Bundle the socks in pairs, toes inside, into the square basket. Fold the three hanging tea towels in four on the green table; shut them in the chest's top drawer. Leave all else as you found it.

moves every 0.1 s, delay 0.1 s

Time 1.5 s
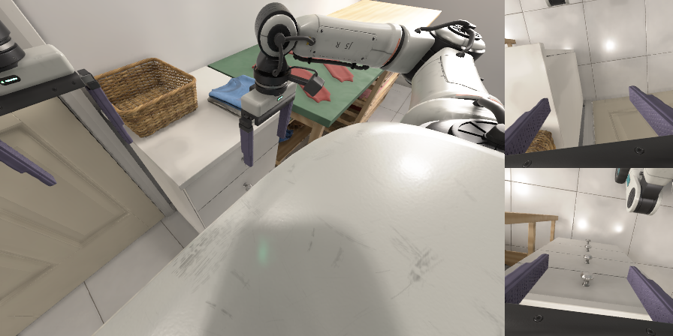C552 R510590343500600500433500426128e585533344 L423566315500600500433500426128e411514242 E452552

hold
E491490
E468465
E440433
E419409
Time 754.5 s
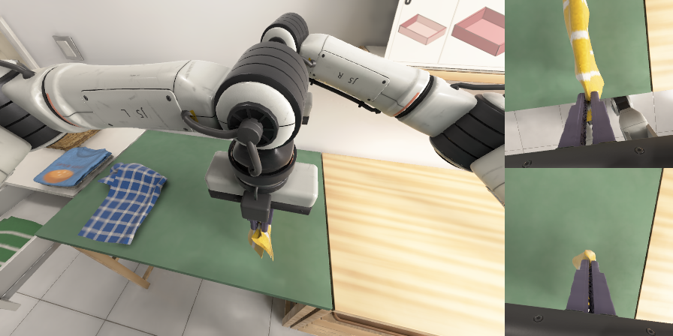C545 R516580352503599517598500478003e577533305 L504580298502599513598501478009e430524306 E500545

R504500502501508501500 L489500506501508500500
R505500502501509501500 L487500508500510501500
R505500503500510501500 L486500509501510502500
R505501502500511502500 L485501509501511502500
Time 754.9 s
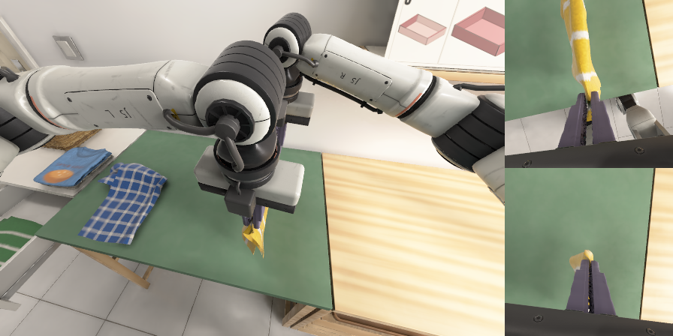C545 R518580353504598517594502466003e578533304 L499580301503599514594502466009e423525305 E500545

R505501502501511502500 L485501510501511502500
R505500502501512502500 L485500511501511502500
R505500501501512502500 L484500511501512502500
R505500500501512502500 L484500512501513502500
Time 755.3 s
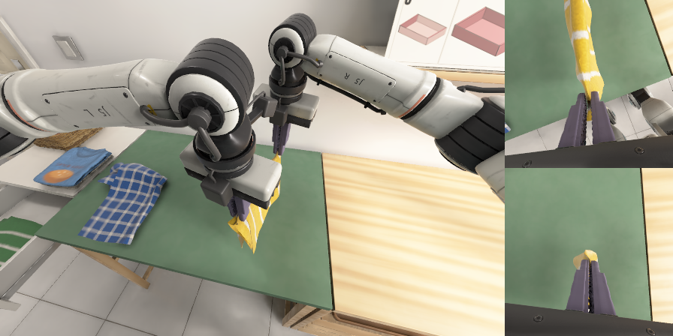C545 R520581354504598517586505450003e580534304 L493581306503599515587505451008e416526304 E500545

R504500499501513502500e504494499 L484500513501513502500
R504500498500513502500e504490499 L484500515501513502500
R505500498500513502500e504494499 L485500516501513502500
R505500498501513502500 L485500516501513502500
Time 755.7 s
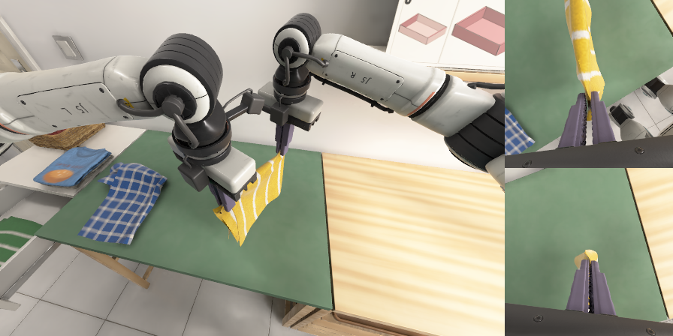C545 R522581353504598517575508434003e582531303 L485581312503599516575508434008e409528301 E500545

R504501498501514502500 L485501517501513502500
R502501498500514502500 L485500517501514502500
R501500498500514502500 L486500517501514502500
R501500497501514502500 L487500518501513502500
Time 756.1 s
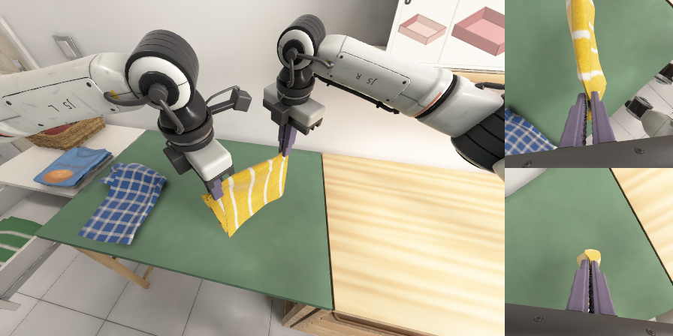C545 R523581352505598517559511420003e583532303 L479581320504599516559511420008e403529298 E500545

R500500496501513502500 L487501519501514502500
R500500496501513502500 L487500519501514502500
R499501495500514502500 L488500519501513502500
R499501494500514502500e502494499 L490500520501513501500
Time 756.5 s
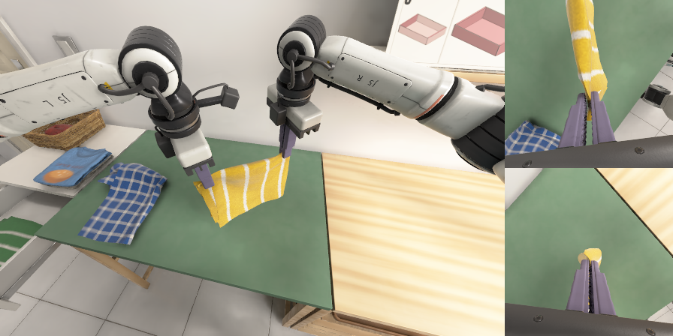C545 R524581350505598518540514410003e584533303 L473581328504599516541513410008e400530296 E500545

R499500494501513502500e502489499 L490500520501513501500
R499499495501512502500 L491500518502513502500
R499500495500512502500 L492500518502513502500
R498501495500513502500 L493500518501513502500
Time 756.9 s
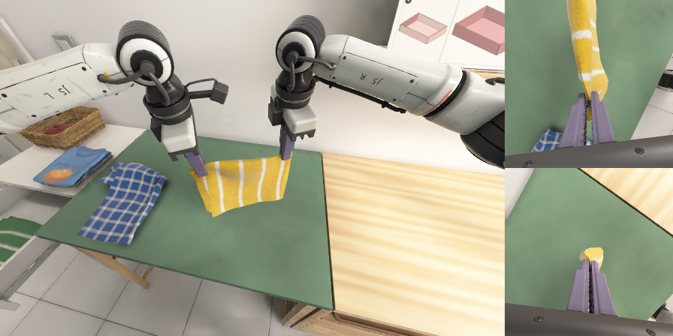C545 R523581348506598518521516404003e584530302 L469581336505598517521515403008e398531296 E500545

R497501495500512502500 L493501518501512502500
R496500495501511502500 L494501517501512502500
R495500495501511502500 L495500516501511501500
R495500495500511502500 L496500516501510501500
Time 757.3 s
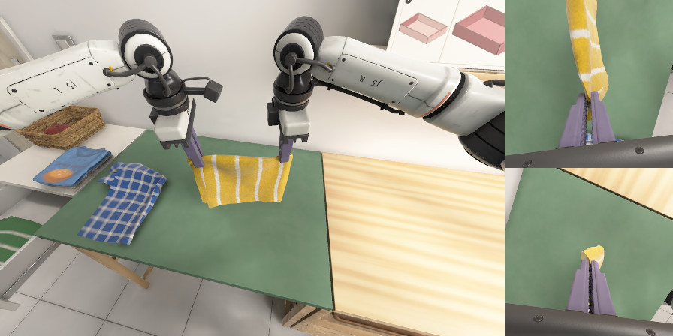C545 R521581346506598517502517402003e584530303 L466581344506598516502516401008e399531296 E500545

R495500495500510501500 L496500516501510502500
R495501496500510501500 L496500515501510502500
R495501497501508501500 L497500512501508501500
R497500498500504501500 L499500506501504500500
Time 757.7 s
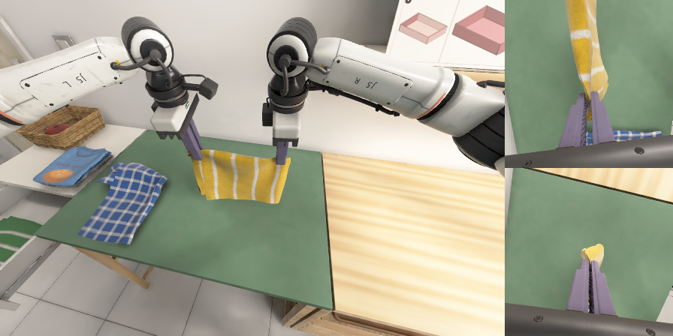C545 R519581344507598517486517402003e582530303 L464581351506598516487517402008e401531297 E500545

hold
hold
hold
hold
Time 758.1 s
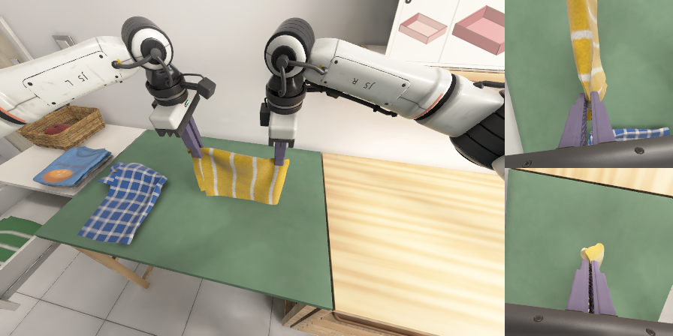C545 R519581343506598516484517403003e582531303 L464581352507598517485518403008e401531297 E500545

hold
hold
hold
hold
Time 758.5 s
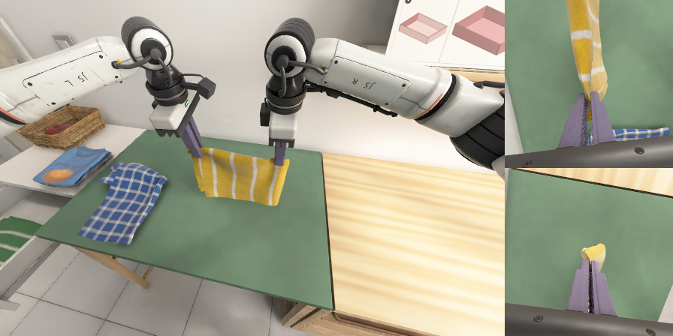C545 R519581343506598516485517403003e582531303 L464581352507598517485518403008e401531297 E500545

hold
hold
hold
hold
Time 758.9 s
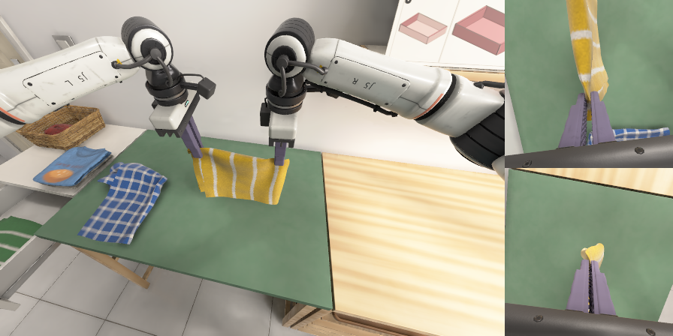C545 R519581343506598516485517403003e582531303 L464581352507598517485518403008e401531297 E500545

hold
hold
hold
hold
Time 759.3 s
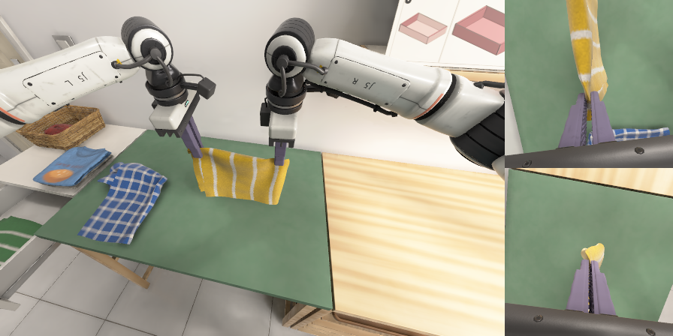C545 R519581343506598516485517403003e582531303 L464581352507598517485518403008e401531297 E500545

hold
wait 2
B497500500
B488500500
B475500500
